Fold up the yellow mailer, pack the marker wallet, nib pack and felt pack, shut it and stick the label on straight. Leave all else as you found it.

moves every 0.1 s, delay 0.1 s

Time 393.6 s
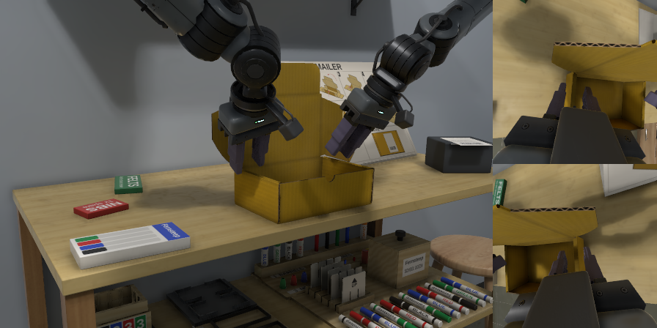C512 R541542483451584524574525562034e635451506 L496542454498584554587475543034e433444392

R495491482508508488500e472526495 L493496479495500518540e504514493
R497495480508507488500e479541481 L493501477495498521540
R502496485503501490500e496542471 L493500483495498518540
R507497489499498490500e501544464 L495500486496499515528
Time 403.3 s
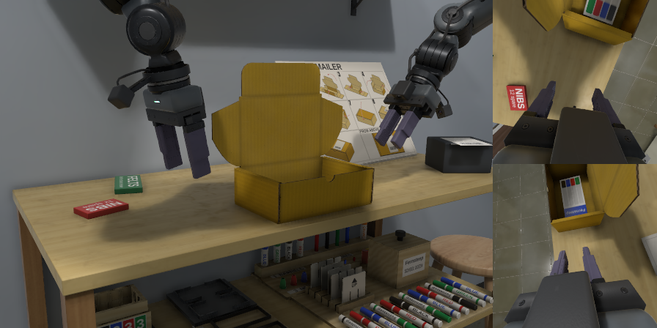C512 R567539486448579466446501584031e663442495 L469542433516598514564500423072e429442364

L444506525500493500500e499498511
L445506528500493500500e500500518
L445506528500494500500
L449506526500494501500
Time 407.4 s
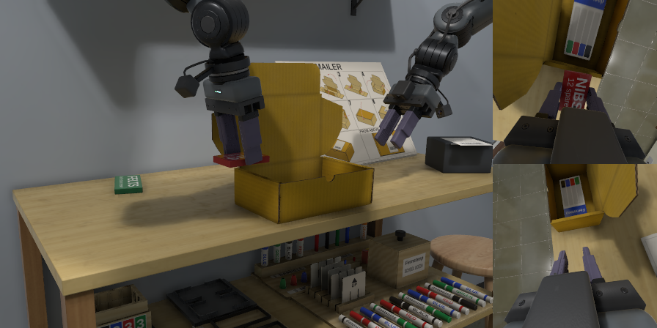C512 R567539486448579466446500584031e663442495 L498538443516598514559502419049e433450381

L550499533501502501500
L550499533501502501500e533512552
L546499531501502501500
L528499519501502500500
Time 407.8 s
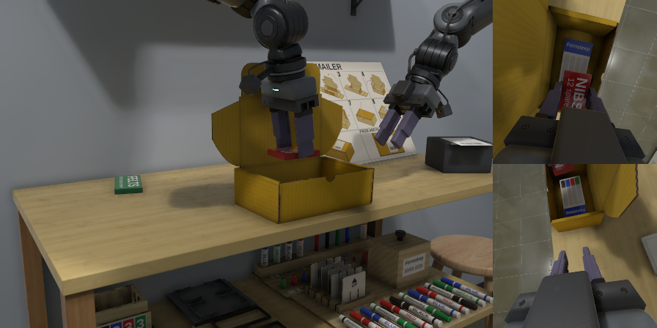C512 R567539486448579466446500584031e663442495 L520538458515598515556505417049e447458405

L508500505
hold
hold
hold
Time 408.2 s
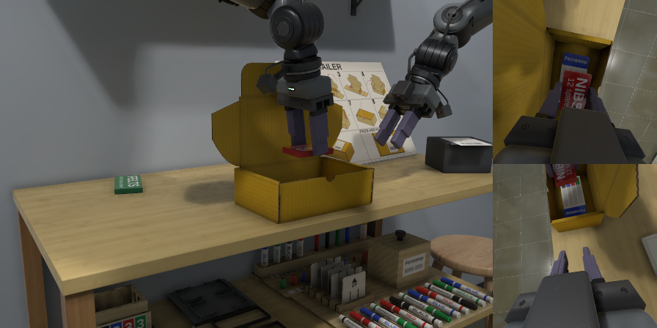C512 R566539486448579466446500584031e663442495 L524538461515598516555505416049e452459411

hold
L499517501
L499534502
L500536502
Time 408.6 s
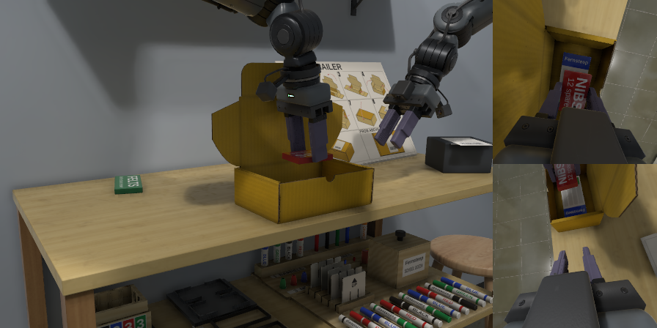C512 R566539487448579466446500584031e663442495 L524543461515598515555505416049e453460410

L500530502
L499524501
L499517500501500500512
L500508500
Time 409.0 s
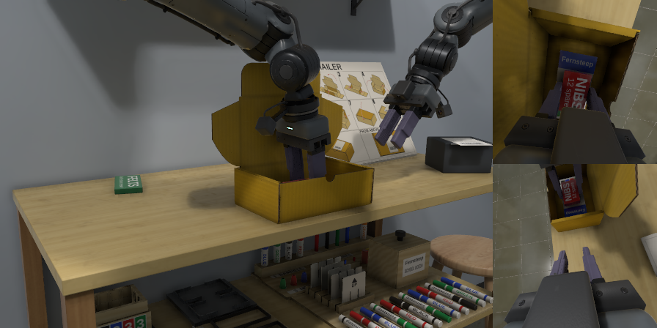C512 R567539487448579466446500584031e663442495 L524555462515598516555505416049e456465408

L500503500
hold
hold
hold
L500474498e493489505
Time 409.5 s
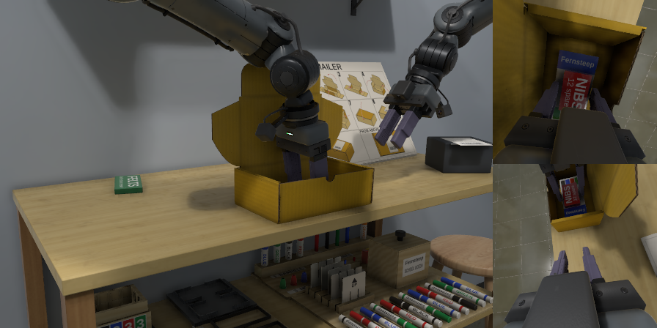C512 R567539487448579466446500584031e663442495 L524557462515598516555505416061e456466407

L498451496500499500516
L482455488499498500500
L468471477498497500500
L457487470498495499500
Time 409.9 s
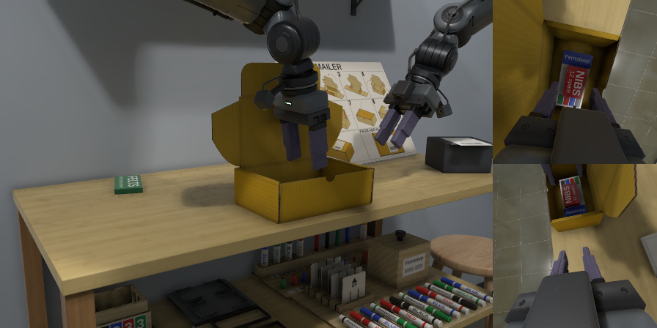C512 R567539487448579466446500584031e663442495 L521542459515598516556505417065e450460407

L452499467499494499500
L450503467499495499500
L450503467499495499500e475479448
L449503469499494499500
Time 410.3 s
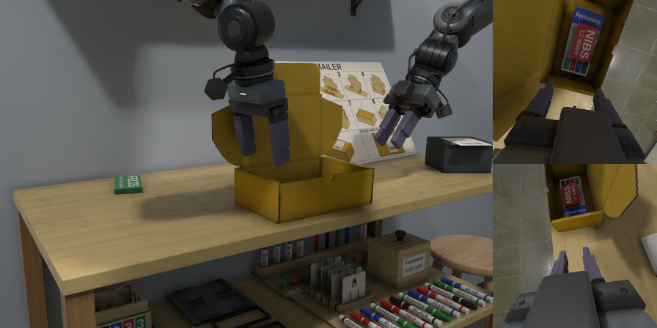C512 R567539486448579466446500584031e663442495 L501539445515598515562503422077e437454386

L449503473499493499500
L447503489499489499500
L446502508499485499500
L452501529499482500500
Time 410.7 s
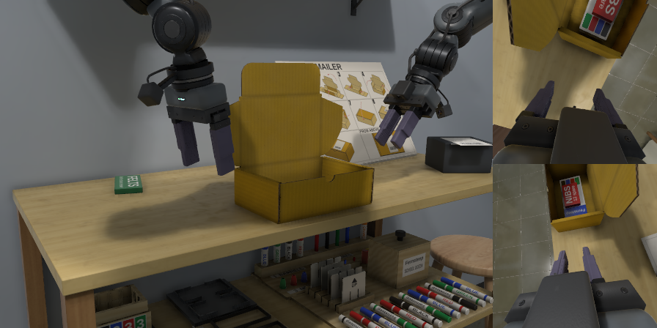C512 R567539486448579466446501584031e663442495 L478541435514598515571501430077e430444367

L459501542500480500500
L464502549500478500500e503504531
L466503550500476500500e505505536
L468504551500475501500
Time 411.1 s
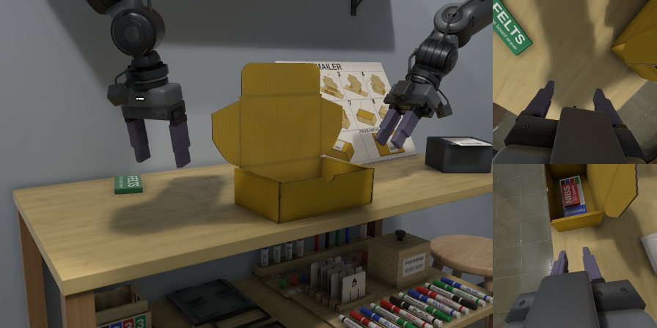C512 R567539486448579466446500584031e663442495 L458541451510598519589499455077e430444374

L469505551500474501500
L469505552500474500500
L469506552500474500500
L470506551500474501500
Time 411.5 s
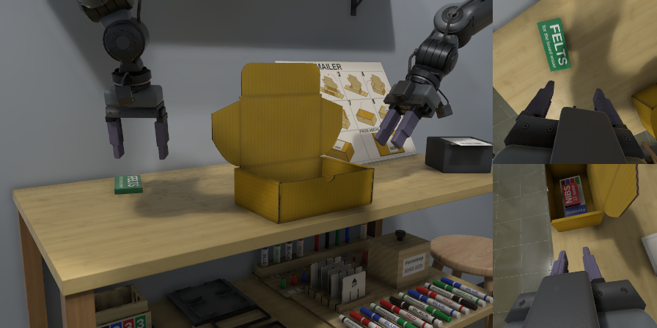C512 R567539486448579466446500584031e663442495 L444543474502598520600499493077e435448392

L473506547500476501500e526498552
L483503530501484501500e517495535
L493500511
hold
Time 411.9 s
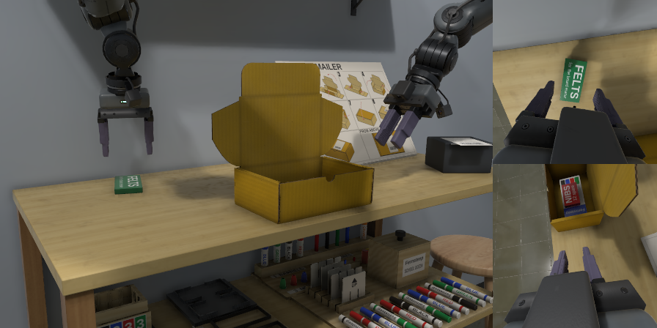C512 R567539487448579466446500584031e663442495 L433545494495598520596499526077e445448412

hold
L501515500
L501528500
L502530499500501500500
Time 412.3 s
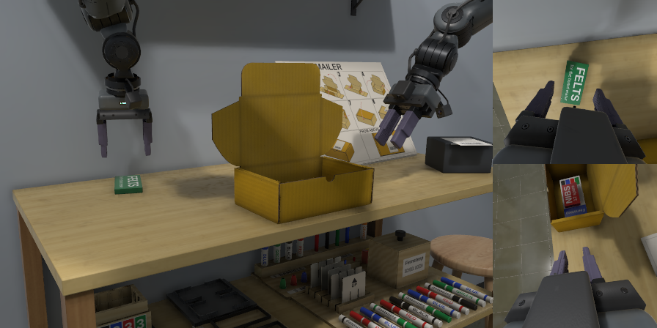C512 R566539487448579466446500584031e663442495 L433548493495598521596500527077e446449412

L500524500
L499520500
L500517500
L500511500
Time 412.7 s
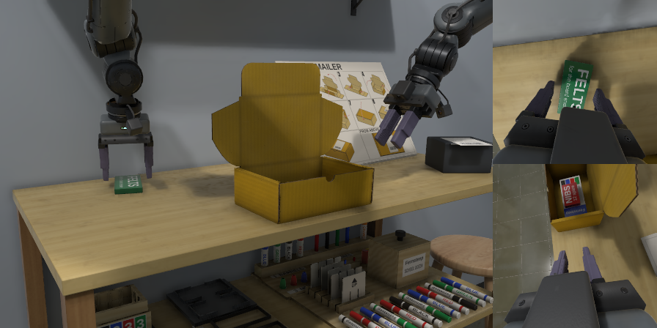C512 R567539487448579466446500584031e663442495 L433560493495598520596500526077e453454417

hold
L499500500
L500500500500500500475
hold
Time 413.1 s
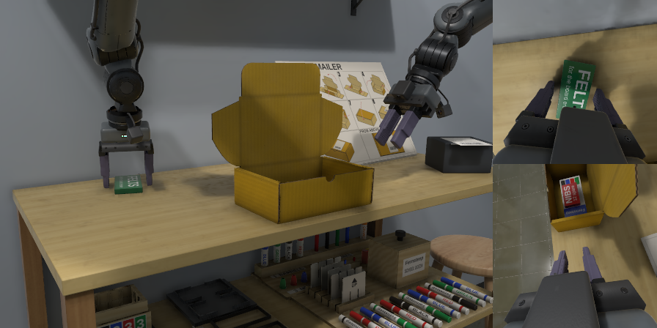C512 R567539487448579466446500584031e663442495 L433563493495598521597500526077e456455419

hold
hold
hold
hold
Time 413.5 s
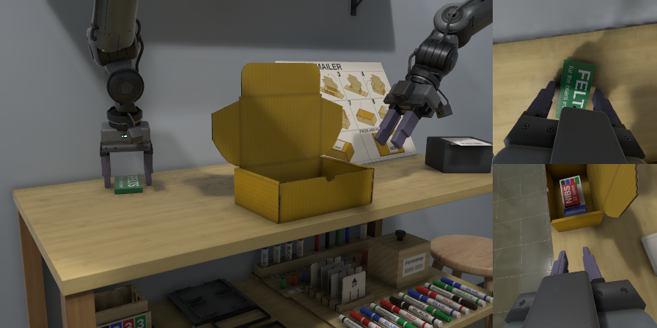C512 R567539487448579466446500584031e663442495 L433563493495598520597500526066e456455419

hold
hold
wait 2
L501481499
L503465496500502500500
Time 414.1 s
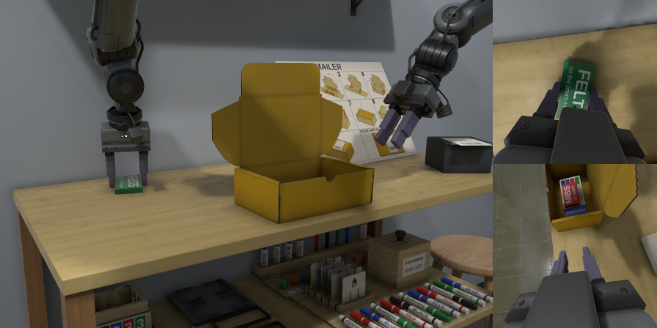C512 R567539487448579466446500584031e663442495 L433562493495598520596500526054e456455419

L508465482500509500500
L519473467499517500500e468494454
L526480455499522500500
L529484451500525499500
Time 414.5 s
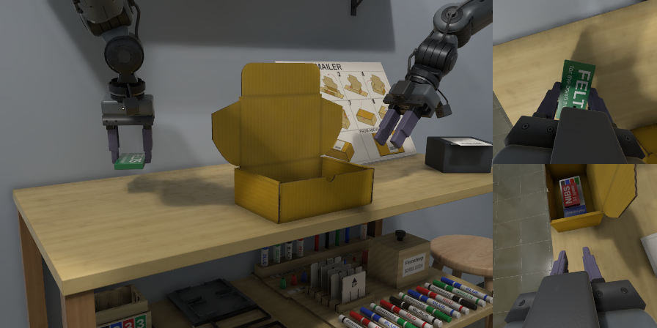C512 R567539486448579466446500584031e663442495 L439547483498598521600500508054e441451403

L530486448500527499500
L531487447500527500500
L533489448499526500500
L534491448499525499500e490487465
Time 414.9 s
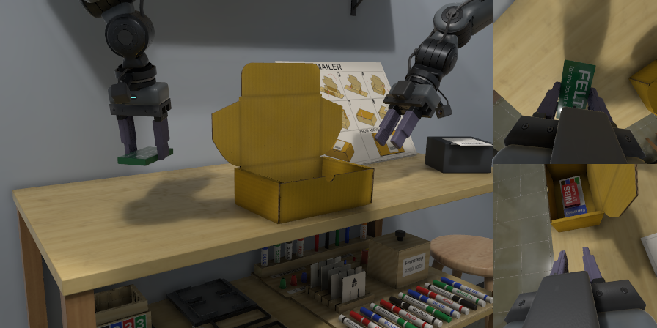C512 R567539486448579466446501584031e663442495 L452541461506598520595501469054e432447381

L536494450500523499500e493488467
L538496452500522499500e496492471
L544499460500520499500
L550500473500518500500
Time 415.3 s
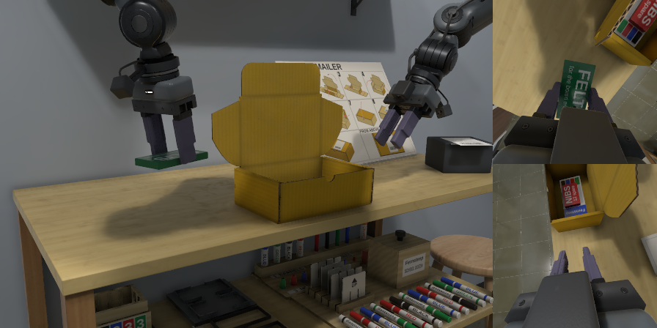C512 R567539486448579466446501584031e663442495 L468538439513598517579501438054e429443367

L554500496500515501500
L554500517501510501500
L552499529501507500500
L550499532500506500500e520519555
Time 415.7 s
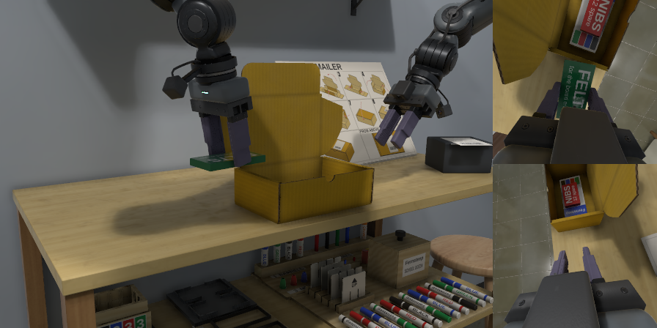C512 R567539487448579466446500584031e663442495 L492538440515598516565502424054e432449374

L550499533501505501500e523512560
L550500534501505501500e528511558
L550500533501506501500e533512553
L546499530501505501500e534510546
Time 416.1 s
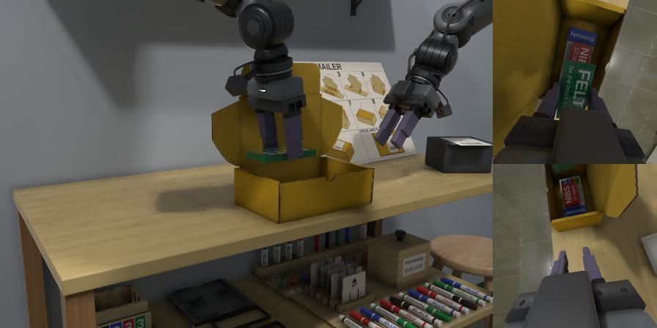C512 R567539487448579466446500584031e663442495 L515538455515598515558504419054e443456399

L528499518501503501500
hold
L499500499
hold
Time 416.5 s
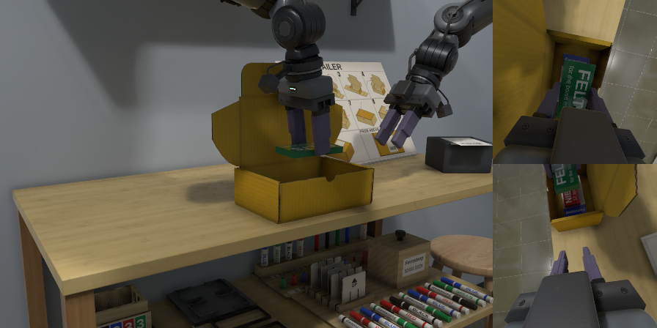C512 R567539486448579466446500584031e663442495 L525538461514598516555505416054e452459412

L500503501
L499516501
L497528501
L498529501
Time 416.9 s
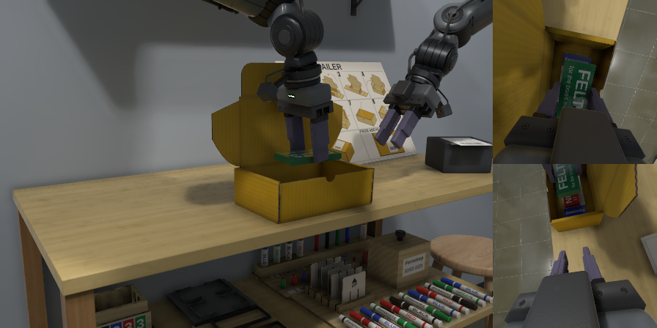C512 R567539487448579466446500584031e663442495 L524543461515598516555505416054e453460411

L499525502
L500519501
L500514500500500500512
L500507500
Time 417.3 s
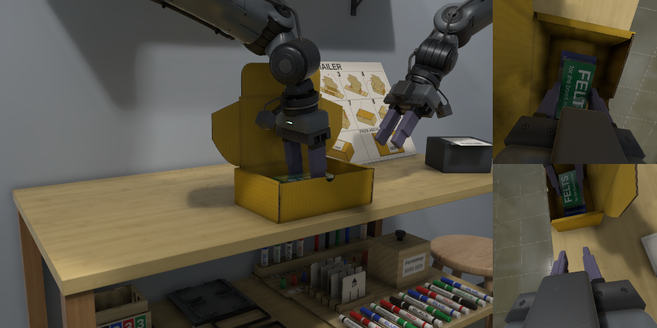C512 R567539487448579466446500584031e663442495 L524553462515598516555505416054e455464408

L500502500
hold
hold
hold
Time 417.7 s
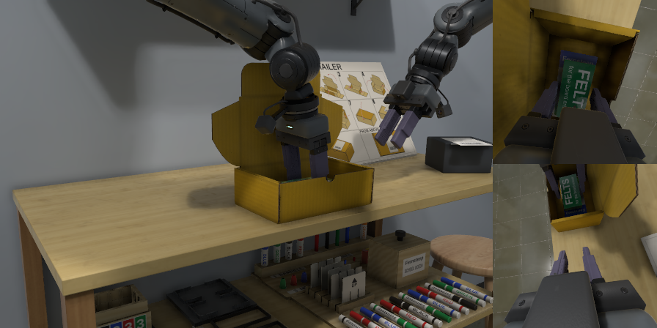C512 R567539487448579466446500584031e663442495 L524554462515598516555505416066e455465408

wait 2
R500498500 L500498500
R500492500e500492500 L500493500e499490501
R500485500e499484500 L499485501e499482501
R500479501e500479500 L499478501e499478500
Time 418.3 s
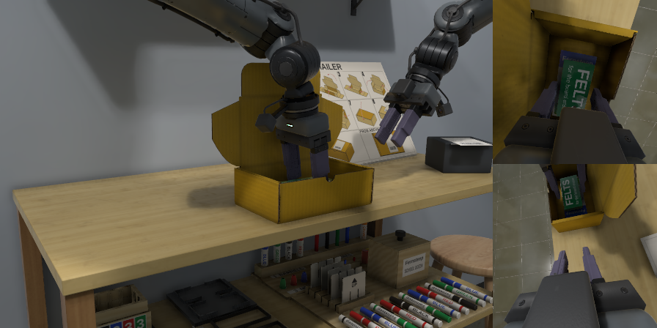C512 R567537486448579466446501584031e663440495 L524553462515598516555505416066e455463408

R500474500e501477500 L500474500e499478500
R500475499e501477500 L500475500e499478500
R500480501e500479500 L500480500e500479500
R500480500e500479500 L500480500e500479500
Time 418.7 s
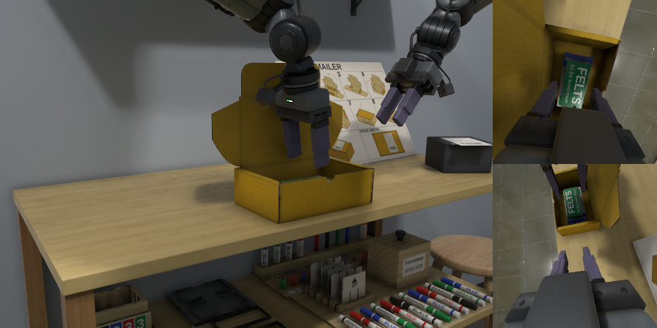C512 R567526486448579466446500584031e664430495 L524542462515598516555505417066e455453409

R500478500e500479500 L500479500e500479500
R500480500e500480500 L500480500e500480500
R500483500e499481500 L500482500e500481499
R500487500e498483500 L500487499e501482499
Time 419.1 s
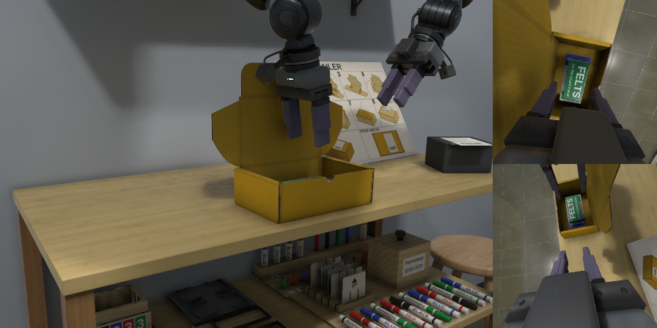C512 R567517486448579466446500584031e664421495 L524532462515598516555505417066e455444409

R500494500 L500494500
hold
hold
hold
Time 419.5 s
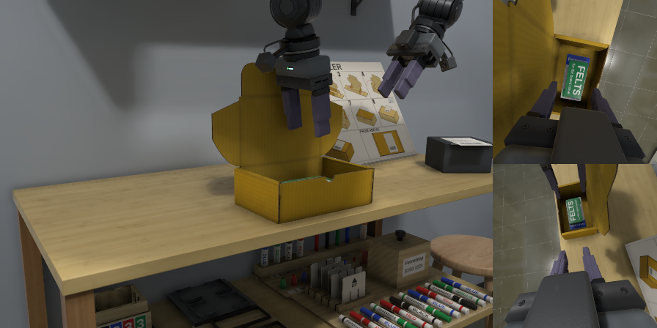C512 R567514486448579466446501584031e663417495 L524529462515598515555505417066e455439409

hold
R487501515499501501500 L485496485501500497464
R473504530499503501500 L469492470501500493500
R465505533499503501500 L460490465502501492500
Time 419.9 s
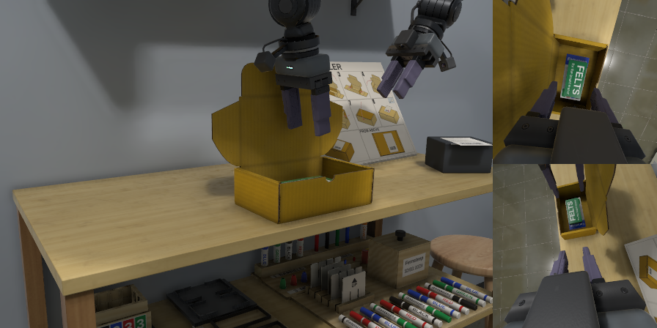C512 R565514489448578466446501584031e661418496 L522528460517597516555505416066e452439405

R470505531498503501500 L462490468503501490500
R484502520 L464490472505500488500e469475441
R495501507 L461488475507500487500
L460488477508500487500
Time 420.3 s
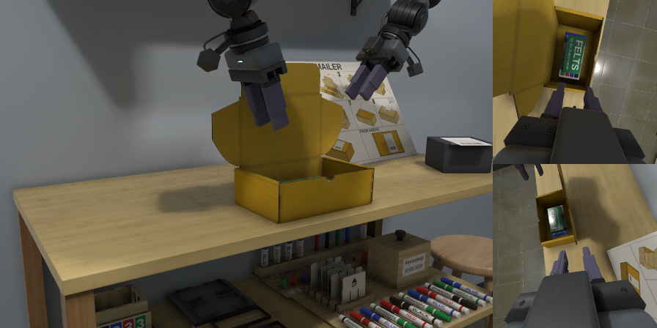C512 R553516502445577466450502586031e651424500 L505524445531593521555500416032e436430380

R501500499 L459488481509500486500
L458489495508499487500
L459490511506498489500
L465492529504497493500
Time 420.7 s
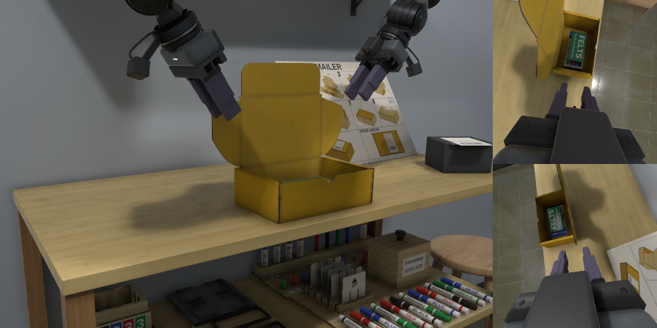C512 R553516501445577466450502586031e650424500 L486519438548582532555500417030e430419358

L472496536502496496500
L485498525
R500500500 L496499508
hold
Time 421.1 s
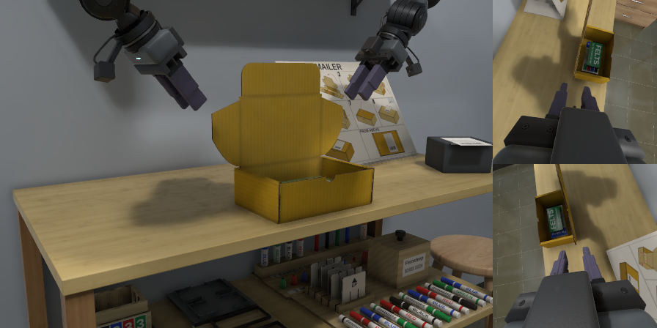C512 R553516502445577467450502586031e651424500 L474516450553576537558499419030e430419363

hold
R490513496499499500500 L509514509499501499500e503508517
R480526491499498499500 L517527516498503499500
R480527490 L518527515
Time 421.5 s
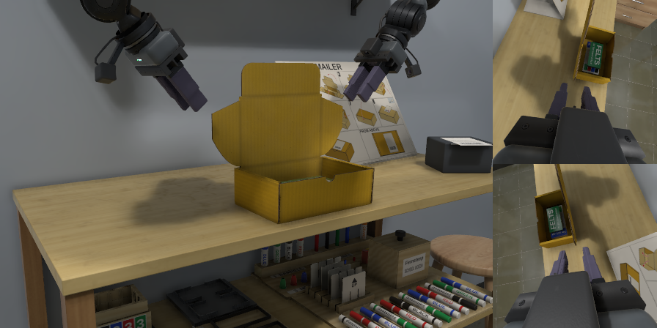C512 R551519501446577466449502586031e648426500 L475519452554576536558498419030e430421366

R485520492 L514521509499501500500
R493512494 L509512504
R498504498500500500500
hold
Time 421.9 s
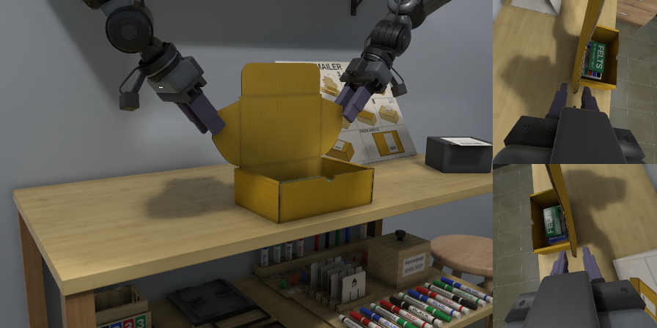C512 R544528497447577465448503585031e640433500 L482528457555577533556496417030e434427375

R500500500500500500469 L500500500500500500470
hold
R500499500
hold
hold
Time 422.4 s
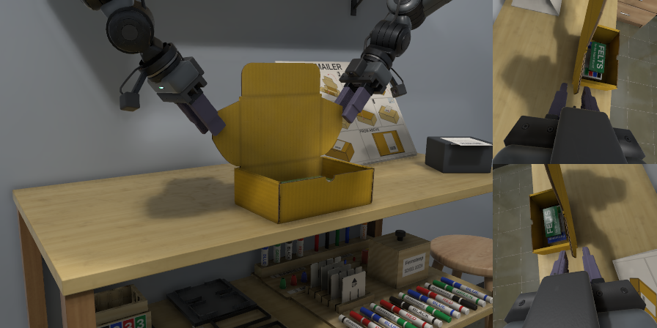C512 R544528497447577465448503585022e640433500 L482528457555577534556496417029e434427375

hold
hold
hold
hold
hold
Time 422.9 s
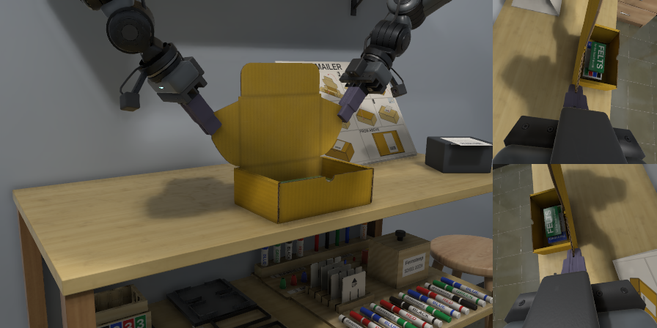C512 R544528497447577465448503585002e640433500 L482528457555577534556497417002e434427375

R502500496500509500500 L503500496500490500500
R504500492501519500500 L506500493500481500500
R505501488501522500500 L509500489500478500500
R504500489500522500500 L508499492500477500500
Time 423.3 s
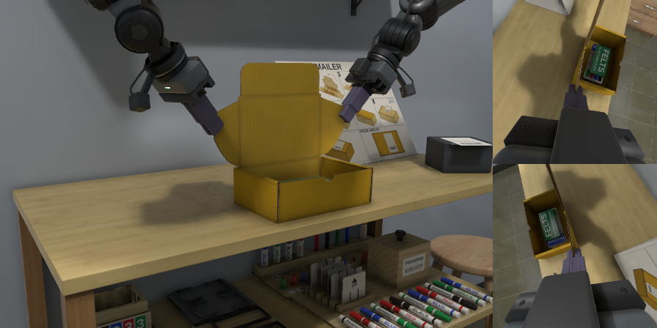C512 R546527495441577476464503593002e646433497 L483528455547577543570497429002e434428369

R502500490501522500500 L508500494500477500500
R502501489501522501500e516503486 L509500494501477501500
R501501488502522502500 L511500494502478501500
R500501488503523502500 L511501495503478501500e510512487
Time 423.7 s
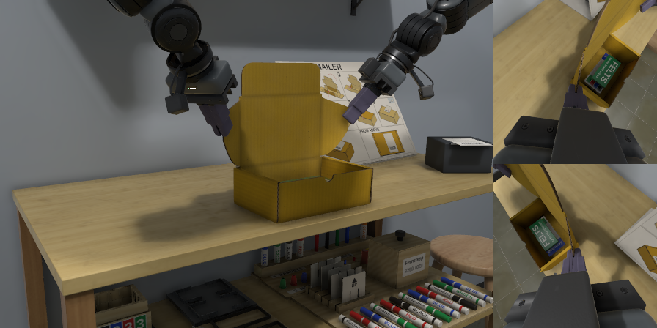C512 R547527491436577498497501600002e655434490 L487528452528577557591499458002e436431358

R499502488503522502500 L512501496503478501500e513515491
R498502488502521503500 L512501497503478501500e517520493
R498502488503522503500 L513502498504478501500e521524494
R497503488503522504500 L513503497505479501500e525528497
